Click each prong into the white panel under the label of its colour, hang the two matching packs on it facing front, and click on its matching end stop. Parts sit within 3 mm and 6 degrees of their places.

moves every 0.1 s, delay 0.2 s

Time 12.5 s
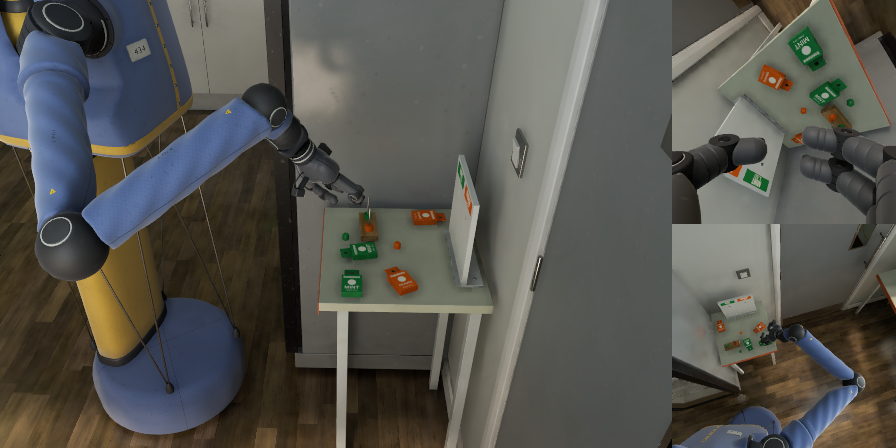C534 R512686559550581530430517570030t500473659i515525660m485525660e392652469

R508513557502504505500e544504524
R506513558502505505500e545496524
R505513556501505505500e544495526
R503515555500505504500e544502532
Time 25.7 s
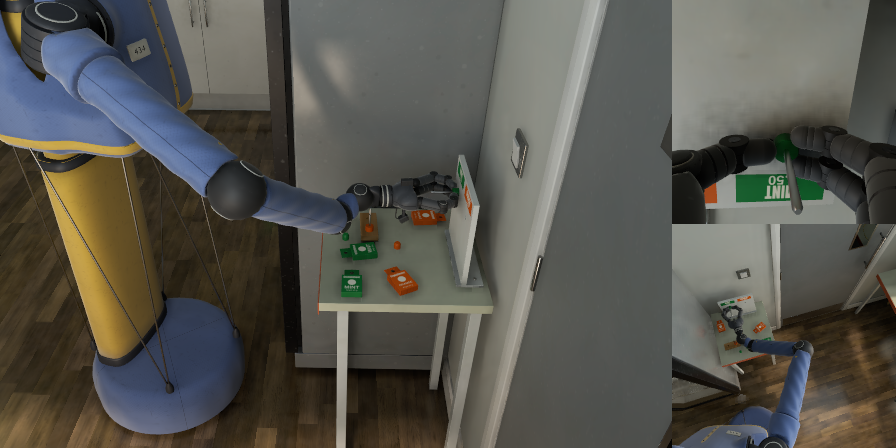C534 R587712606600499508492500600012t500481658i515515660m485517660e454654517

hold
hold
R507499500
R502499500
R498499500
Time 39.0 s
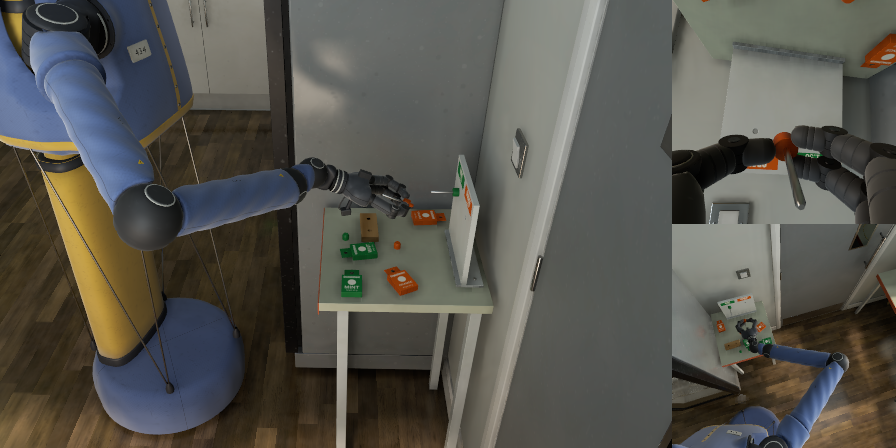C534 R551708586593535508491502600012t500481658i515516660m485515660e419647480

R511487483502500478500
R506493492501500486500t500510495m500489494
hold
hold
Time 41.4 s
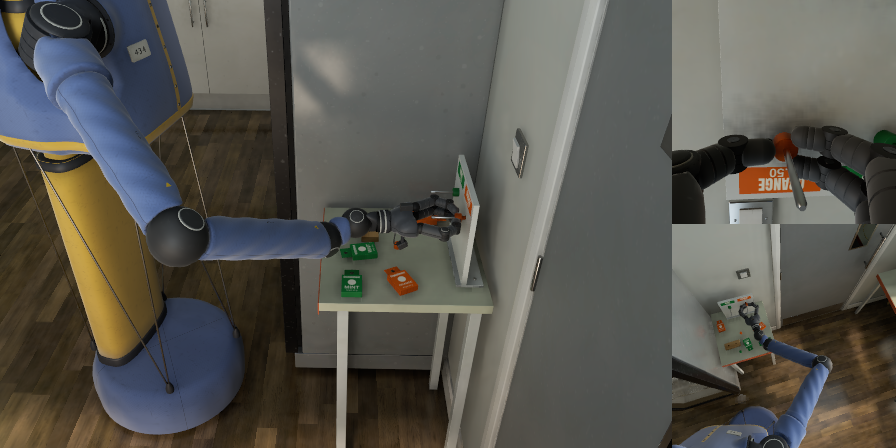C534 R583712576600500509491500600012t500481658i515516660m485515660e427667496

R500498501
R499497502
R499497501
hold
R497498499
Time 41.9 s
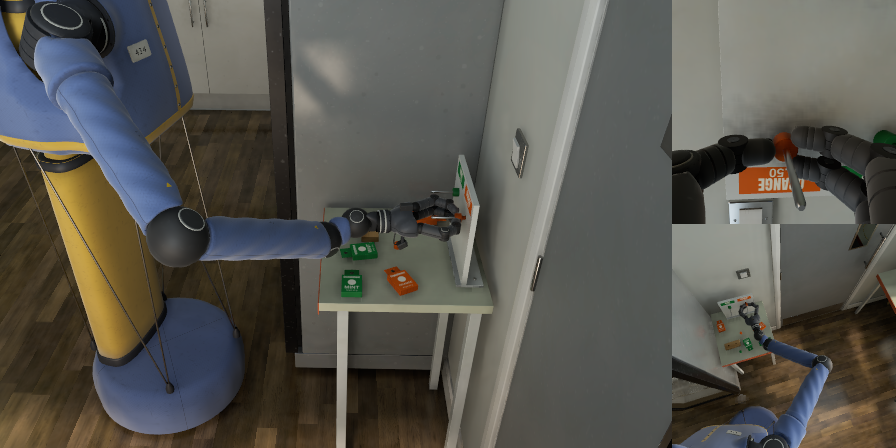C534 R583712576600500509491500600012t500481658i515515660m485515660e427667496

R498498500
R500499501
R502499502
R502499501
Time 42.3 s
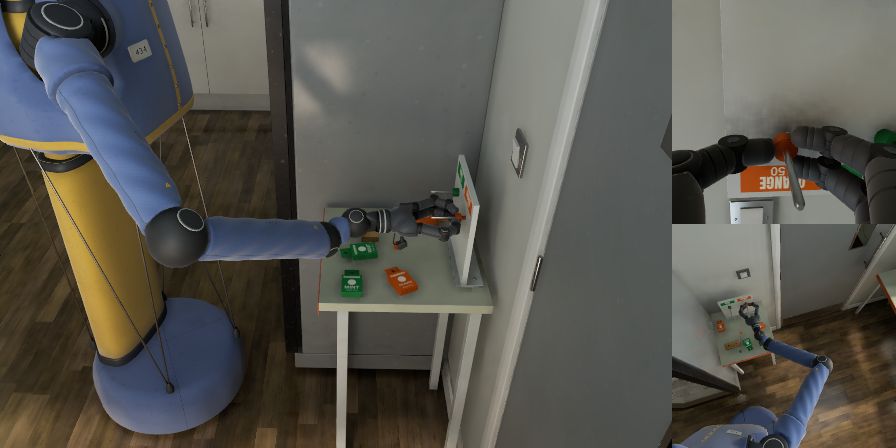C534 R583712575600500509491500600012t500481658i515515660m485515660e426667496

R503498501
R502499501
R501500500t500510496m500489493
R500501500
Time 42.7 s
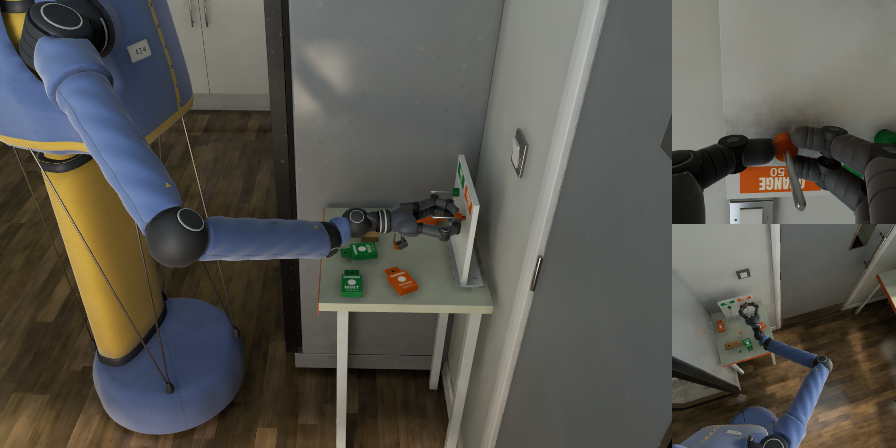C534 R583712575600500509491500600012t500481658i515516660m485515660e426667496

hold
R500500502
R499499503
hold
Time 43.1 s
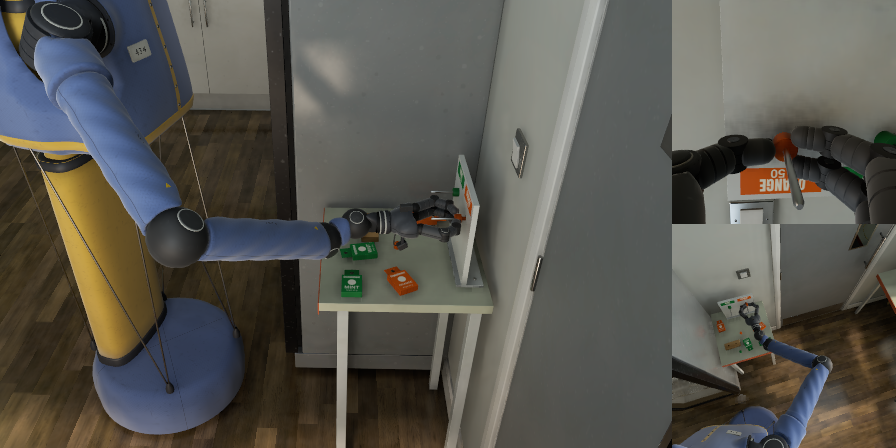C534 R583713575600500509491500600012t500481658i515515660m485515660e426668496

R498498502
R498497502
R500497502
R502498502
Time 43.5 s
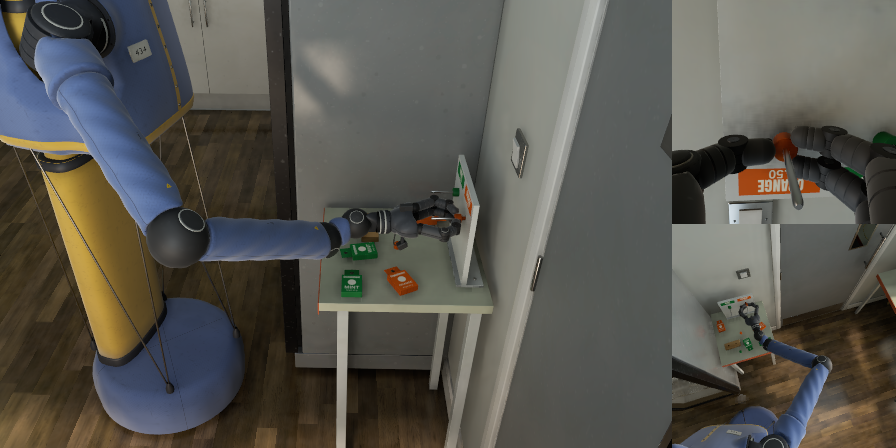C534 R583713576600500509491500600012t500481658i515515660m485515660e426668496

R502499502
R502498501
R502498500
R502498501
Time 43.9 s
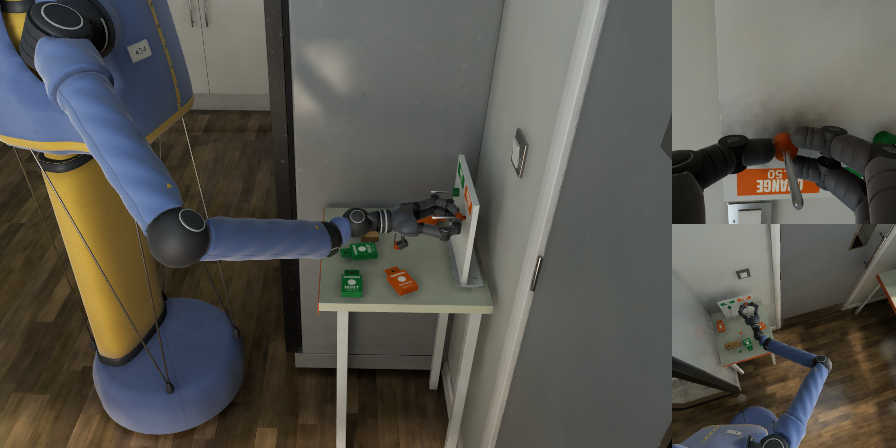C534 R584713576600500509491500600012t500481658i515515660m485515660e427668497

R502499501
R502499501499499500500
R502499501
R503498501500499499500
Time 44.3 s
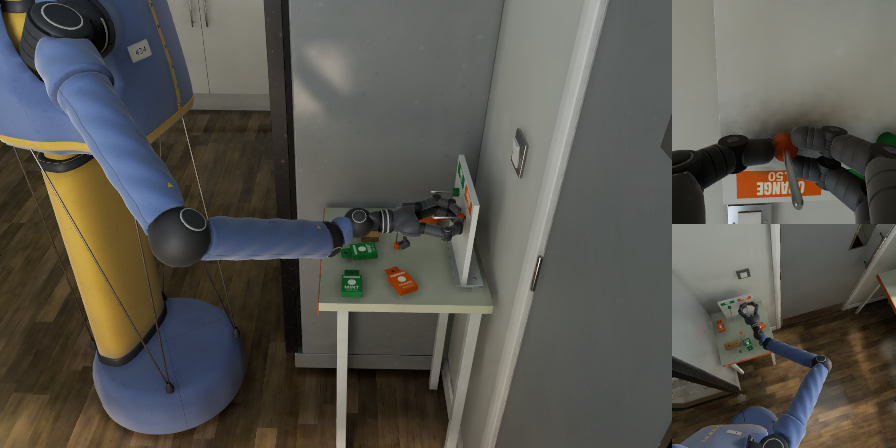C534 R585713576600500509491500600012t500481658i515515660m485515660e427668497

R503499501
R503499501500499500500
hold
R504498501
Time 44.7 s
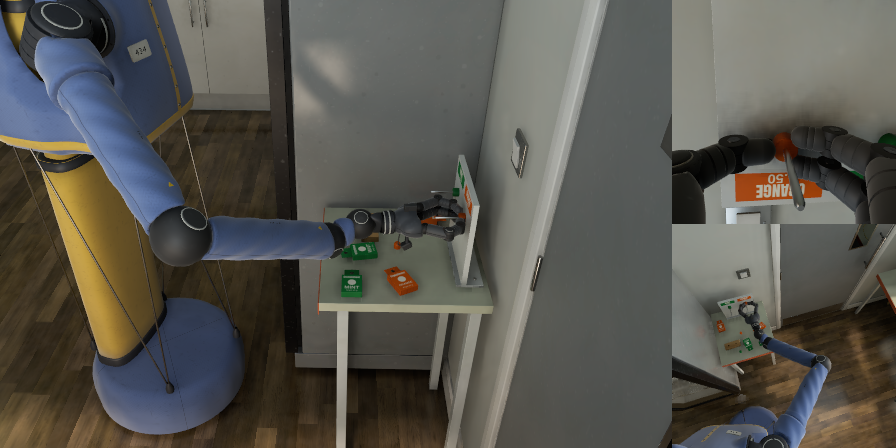C534 R586712576599499510490500599012t500481658i515516660m485515660e428668497

hold
R503498501
hold
hold
R499499501
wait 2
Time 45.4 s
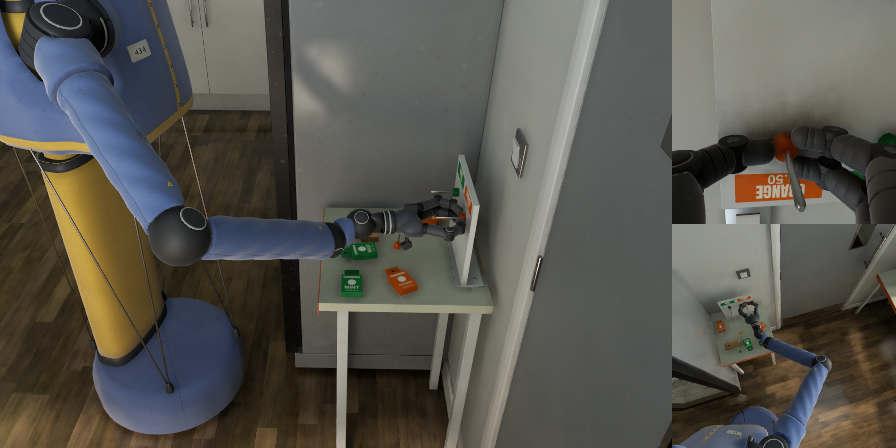C534 R586712576599499511489500599012t500481658i515516660m485515660e428668497

hold
hold
R503498501
R507498501t500516493i500484491m500483490
R509498501t500522488i500479487m500478486
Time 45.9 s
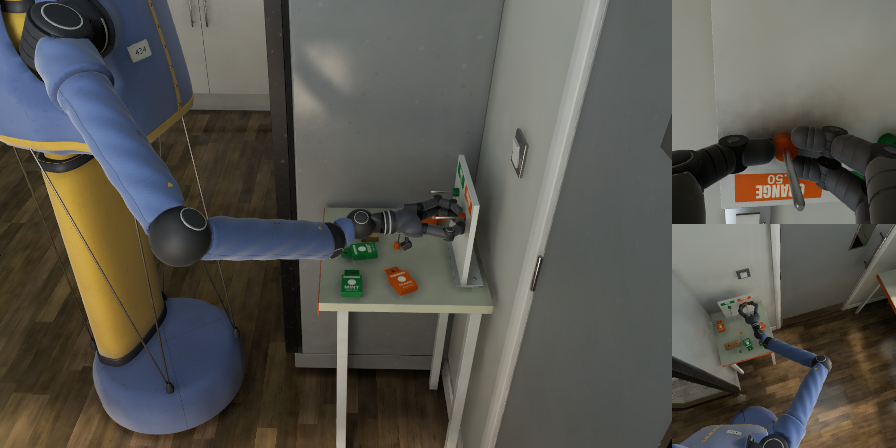C534 R586713576599499511489500599012t500481658i515516660m485515660e428668497

R512498501t500524484i500480488m500479488
hold
hold
R507499501
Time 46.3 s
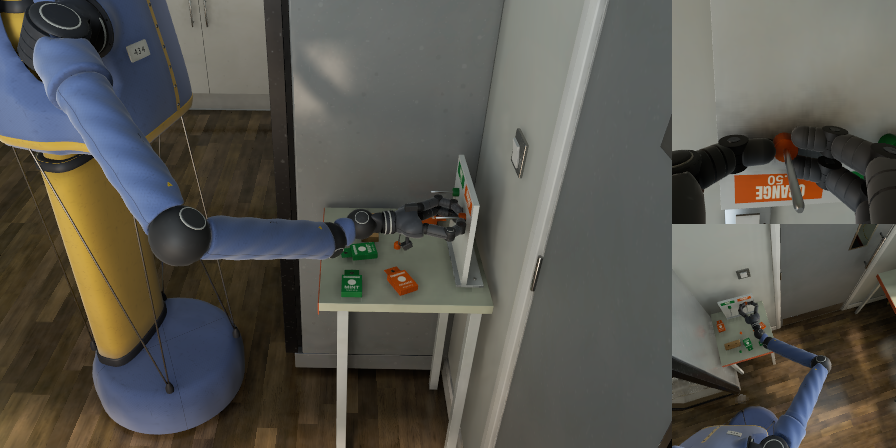C534 R586712576599499511489500599012t500481658i515516659m485516660e428668498

R503499501
R500499501
R497499501
hold
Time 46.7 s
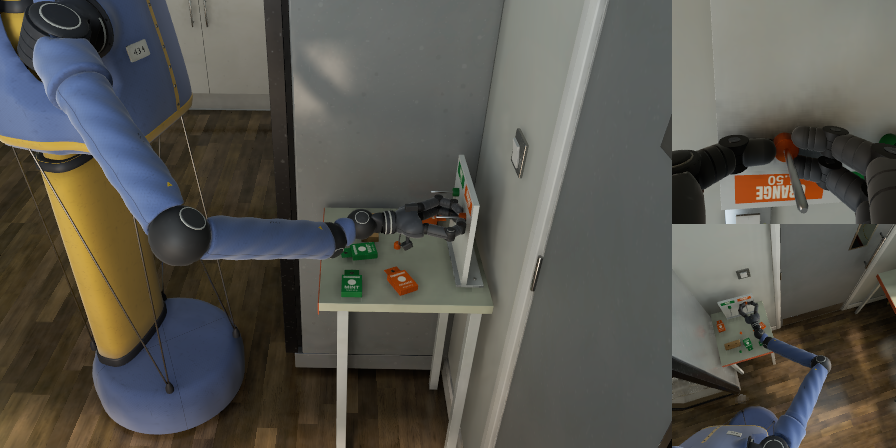C534 R586712576599499511489500599012t500481658i515516659m485516660e428668497

R498499502
hold
hold
hold
hold
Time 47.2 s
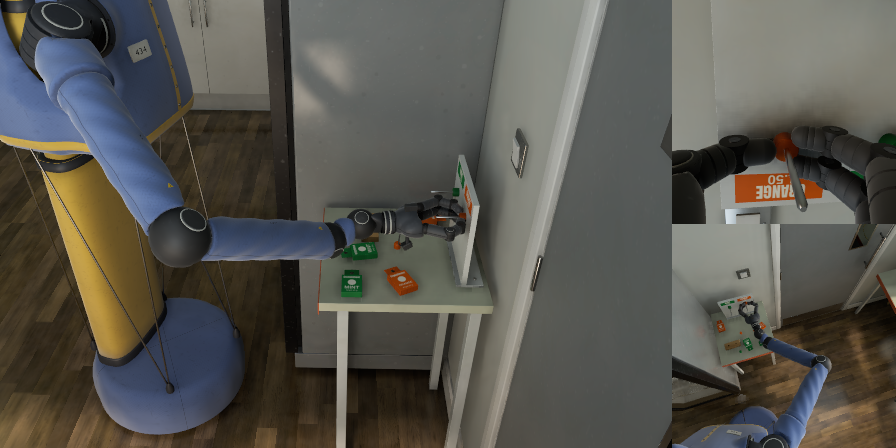C534 R586712576599499511489500599012t500481658i515516660m485516661e427668497

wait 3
Rt500513492i500489494m500488494
Rt500499500i500499500m500499500
Rt500498500i500501500m500501500
Rt500497500i500503500m500503500
R498499501t500496500i500505500m500505500
Rt500493500i500509500m500509500
Rm500509499
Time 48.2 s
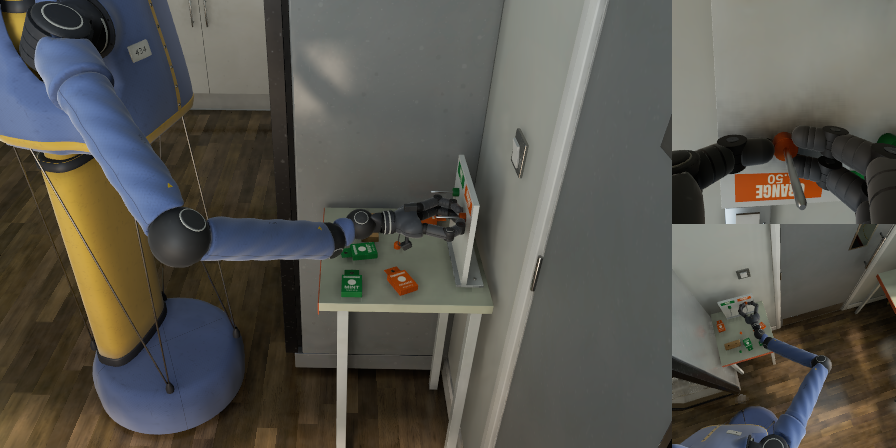C534 R586713576599499511489500599015t500479658i515517660m485517661e427668497

Rm500506499
Rt500499500m500502499
hold
hold
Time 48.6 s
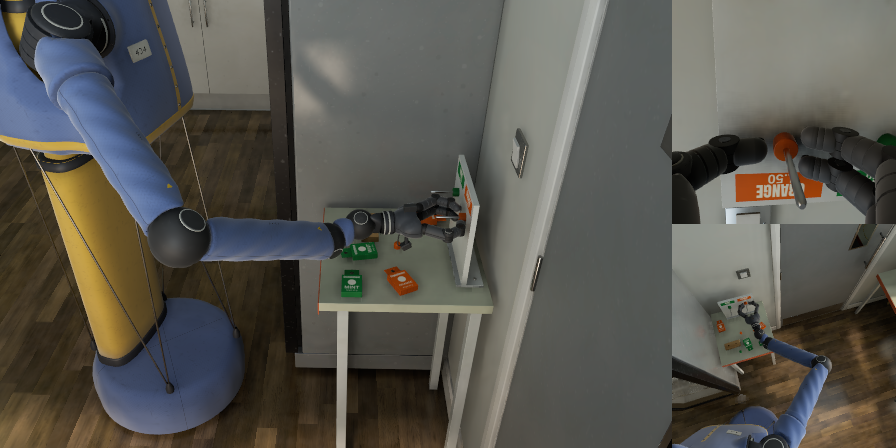C534 R585713576599499511489500599030t500473658i515525660m485526660e427668497

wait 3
R499498501
hold
hold
R483498502500501502500e494497493
R466498502500503504500e484497486
R455498502500504504500e478499483
R453498503500504504500e477501484
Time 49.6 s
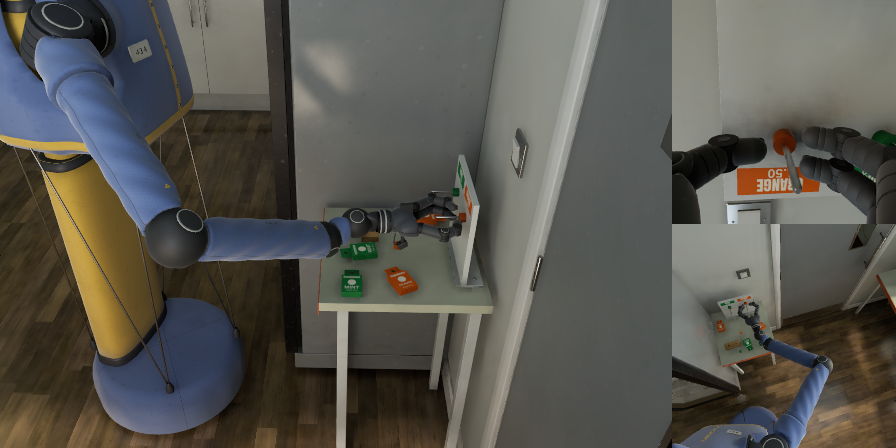C534 R581713576600501510490500600031t500473658i515526660m485526660e426668495

R452498503499505505500e477501485
R453497503499505505500e478502487
R456498504500504504500e480503489
R462499502500503504500
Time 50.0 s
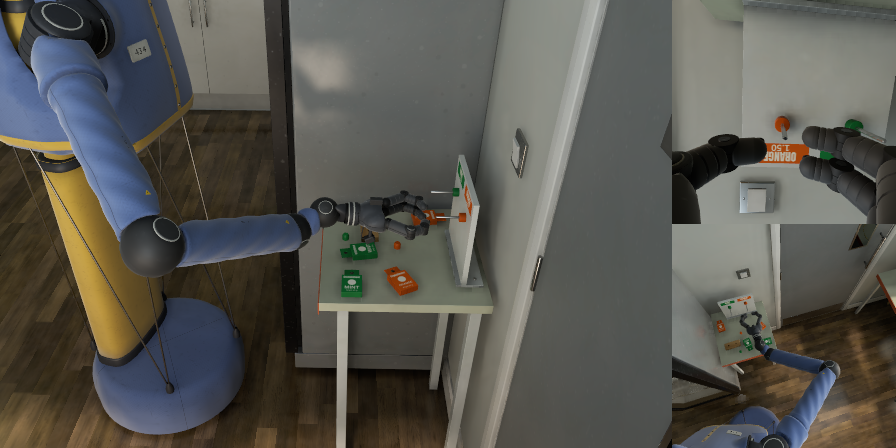C534 R561712576600509503497500600031t500473658i515526660m485526660e416667488

R477498502
hold
hold
hold
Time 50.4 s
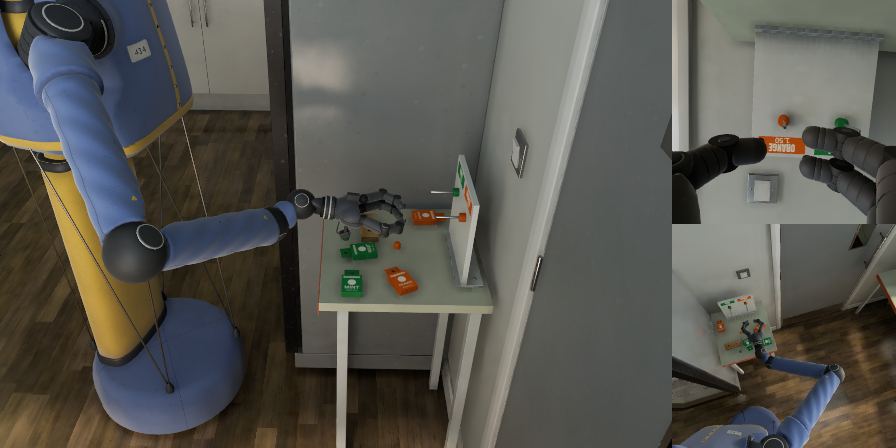C534 R548712576599514500500500600031t500473658i515526660m485526660e409668484

Rt500500501m500500501
Rt500493508i500507507m500507508
Rt500476517i500527517m500527518
R499499501t500455519i500550518m500550518
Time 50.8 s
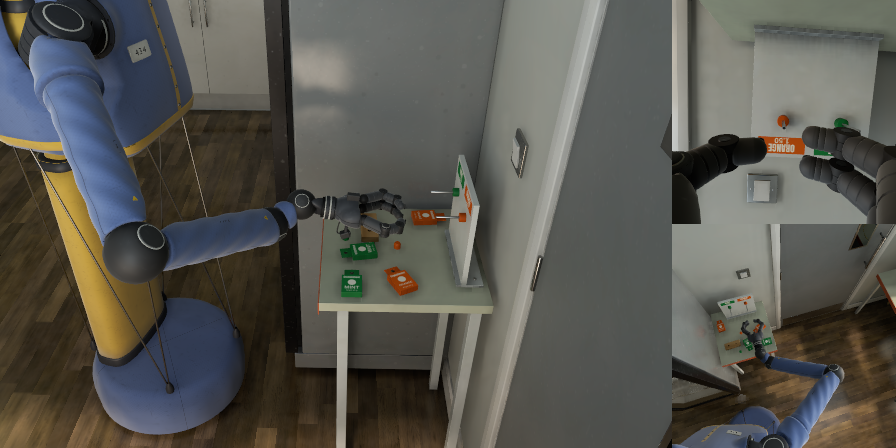C534 R548712576599513500500500600031t500472659i515526660m485526660e409668484

Rt500450511i500555510m500555509
Rt500463503m500538501
Rt500477497i500519498m500518498
hold
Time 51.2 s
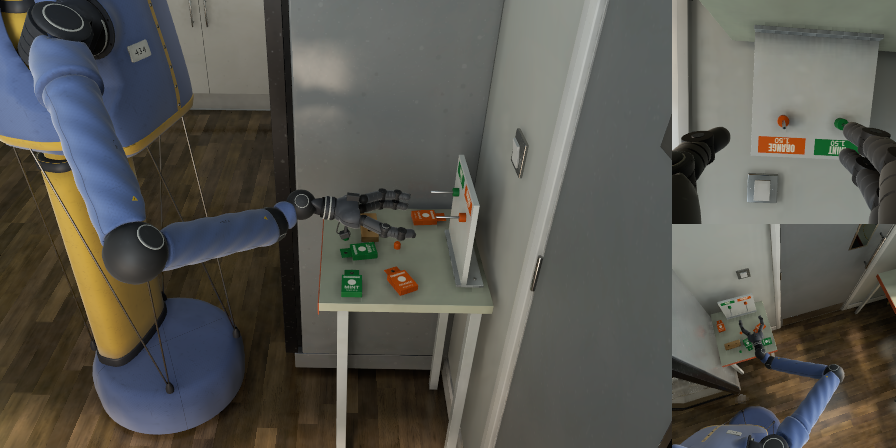C534 R548712576599513500500500600134t500424680i515580680m485580680e409668484

hold
R504505517499500507500t500503500i500496500m500496500
R509511532499500515500t500512500i500488500m500488500
R511511537499499517500e527485508
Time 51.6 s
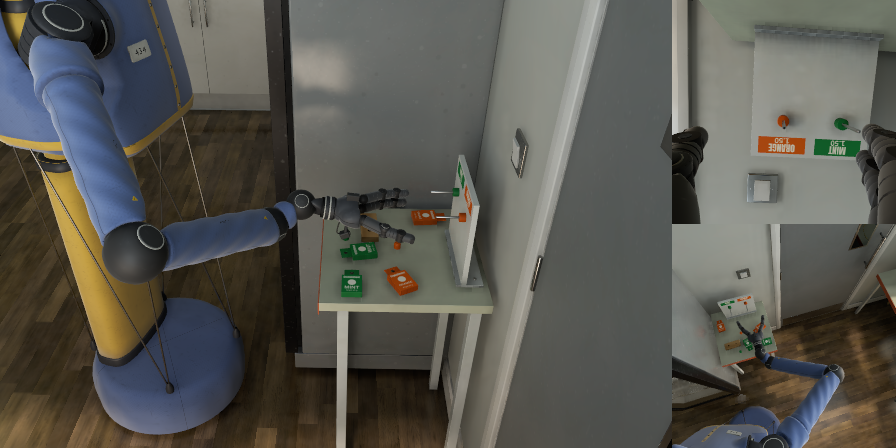C534 R548713577599515500500500600152t500408677i515591678m485590678e409668484

R511510533500499516500t500510499i500490499m500490499e526480506
R510510530500498516500t500507499i500490499m500490499e521488508
R508510529499498516500t500506500i500490500m500491500
R508509527499498515500t500506500i500495500m500496500
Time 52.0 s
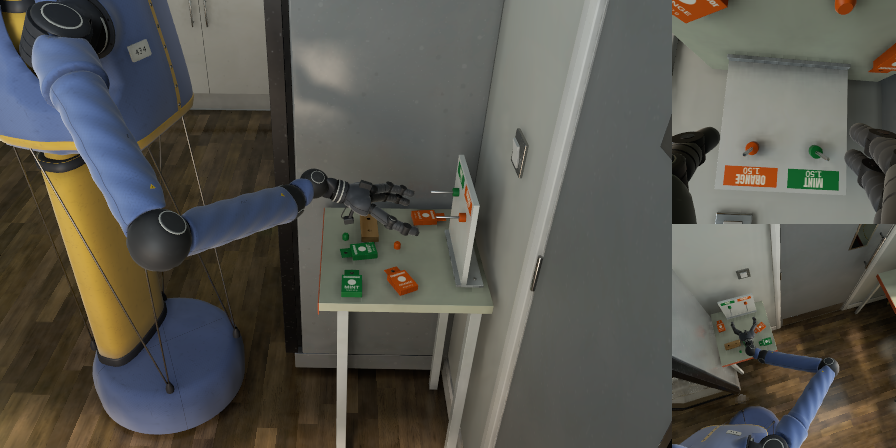C534 R553719592593536500500501600132t500422677i515577678m485576678e420664489

R509509528500498515500t500501500i500498500m500498500
R509510528500498515500t500512502i500487501m500486501
R509511529500498515500t500501500i500498500m500498500
R510511530500498515500t500504500i500496500m500496500
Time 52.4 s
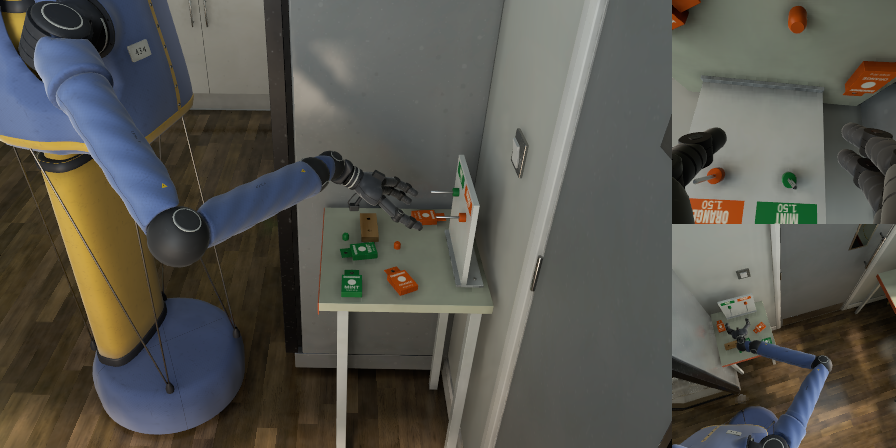C534 R557724603584555502497501600119t500428677i515569678m485569678e427668496

R511512533499498517500t500497498i500505499m500506499e538509546
R511514535499498519500t500499499e551488548
R513513536499498519500e552484552
R513514537500498519500e545491557
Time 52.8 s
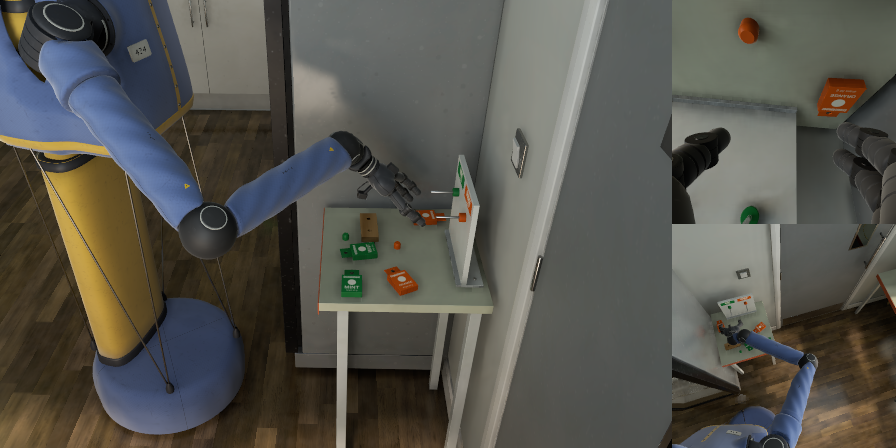C534 R562730617570571505494500600112t500432677i515566678m485566678e438676513

R509511531500498516500
R504504516499499509500
hold
hold
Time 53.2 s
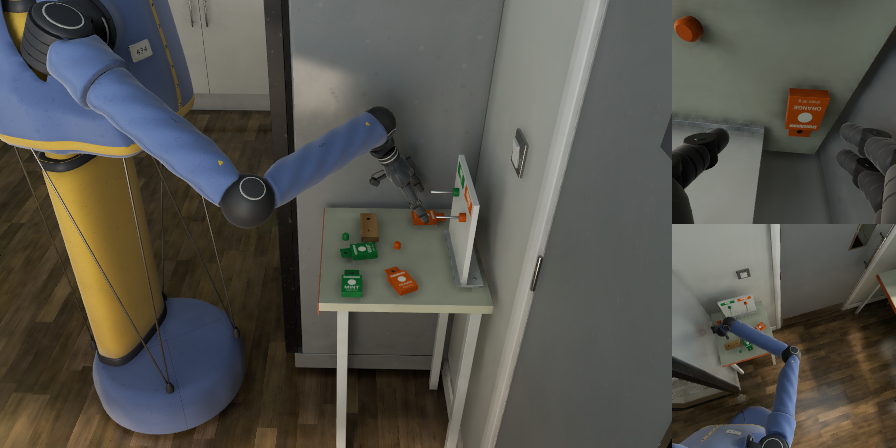C534 R566736630551586507491497600114t500431677i515568678m485568678e455671534

hold
R505502503499500508500t500507500i500494500m500495500
R509505505498500517500e532473536
R512506507497500522500i500494500m500495500e543454546
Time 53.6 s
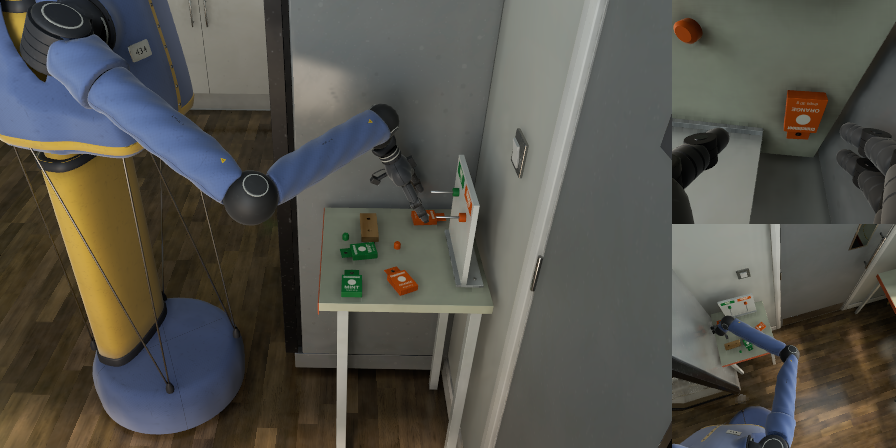C534 R566737630549587506491498600114t500431677i515568678m485568678e457671536

R512507506496500523500t500501500m500496500e544447554
R510506504496501521500m500497500e537453557
R508506503497501518500t500501500e530460558
R507507503497500516500t500503500i500495500m500495500e524466563
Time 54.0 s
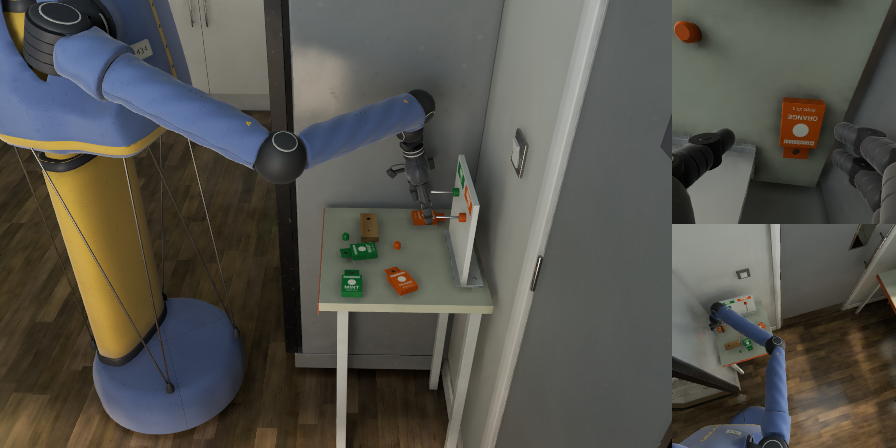C534 R570741632520598503491499600102t500437677i515561678m485562678e472655553

R505512502498500512500t500501500i500498500m500498500e516476556
R502520503499501506500i500500501m500500501e508488538
R500522501i500502500m500502500e503498522
R499515500m500501500
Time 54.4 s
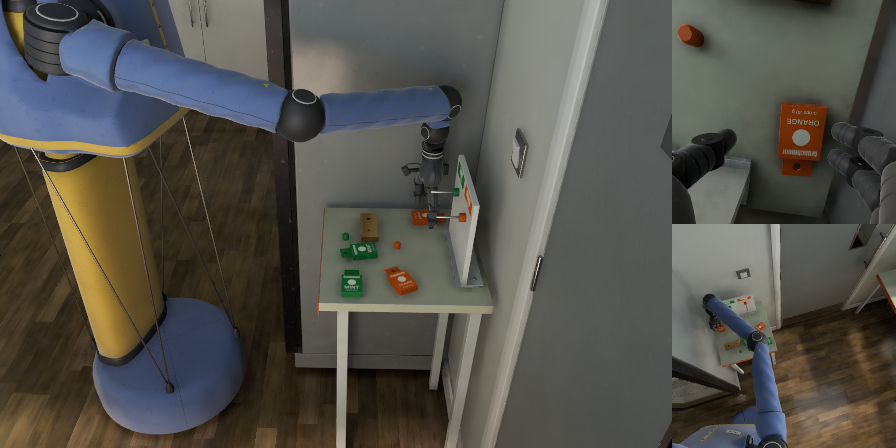C534 R573746633500600500492500600098t500439677i515559678m485559678e482641576

R499507500
hold
hold
hold
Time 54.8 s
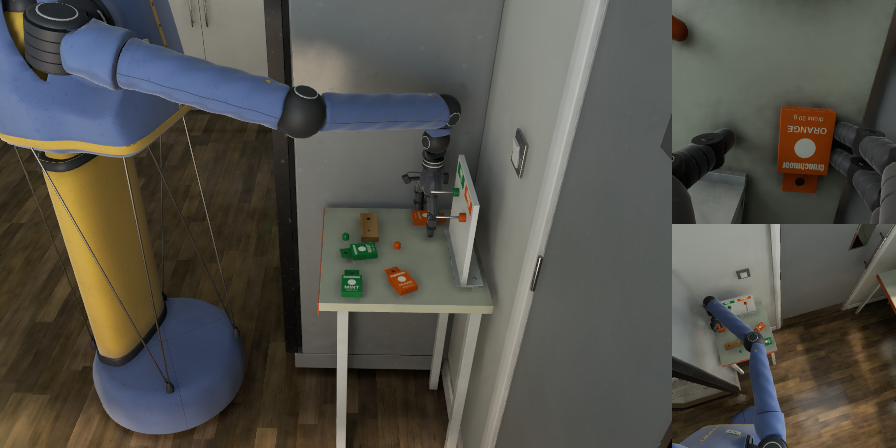C534 R573752633500600500493500600100t500438677i515560678m485560678e482641580

hold
hold
R498500500
hold
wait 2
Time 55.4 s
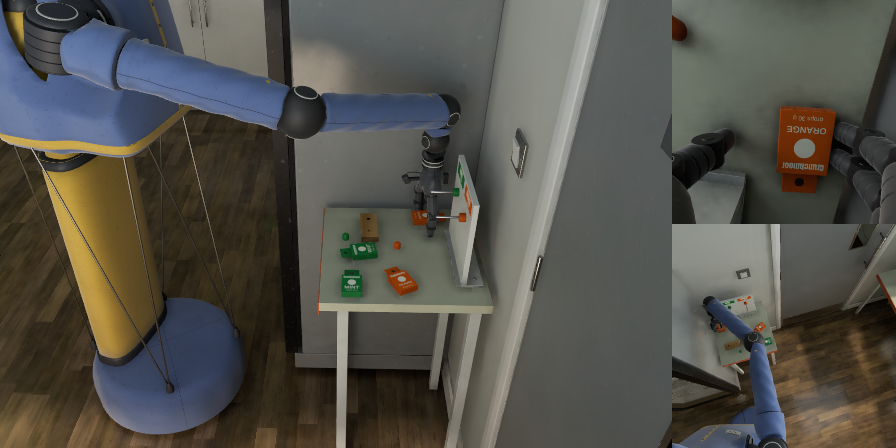C534 R573752633500600500493500600100t500438677i515561678m485561678e482641580

R499498501
R499497501t500505500i500495500m500495500
hold
Ri500494500m500495500
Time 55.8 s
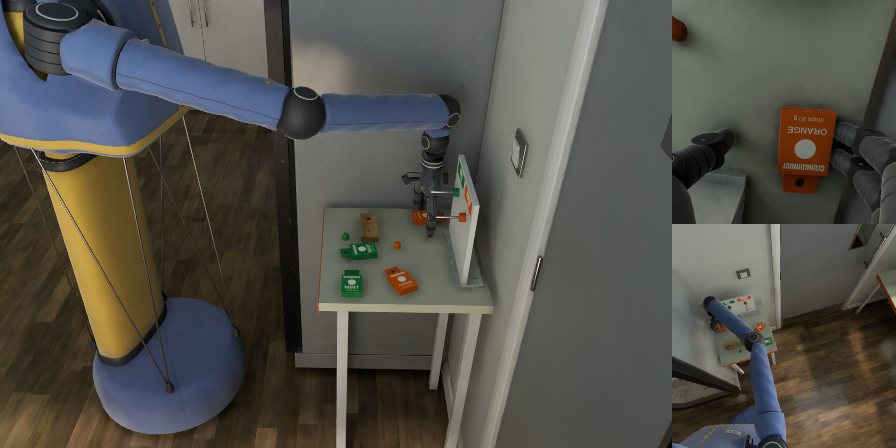C534 R573752633500600500493500600100t500438677i515560678m485561678e482641580

Rt500502500i500496500m500495500
Ri500497500
Rt500502500
Rt500499500m500499500
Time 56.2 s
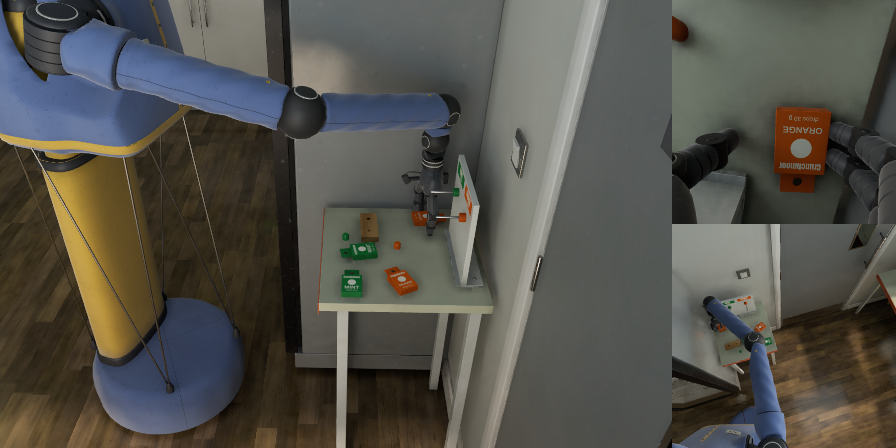C534 R573752633500600499493500600089t500443677i515554678m485555678e482641580

Rt500503500i500496500m500496500
Rt500503500
Rt500505500i500495500m500495500
Rt500505500i500495500m500495500
Rt500505500i500495500m500495500
